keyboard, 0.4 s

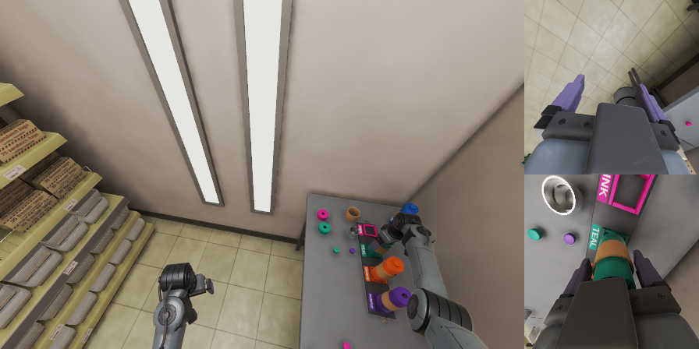R 547 876 353, 0 100 0, 96 0 28, 77. L -231 788 142, 0 100 0, 97 0 25, 94. Base. Head -15 48. Camera 1797, 0 75 67, 100 0 0

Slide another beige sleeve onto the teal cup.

R> r25
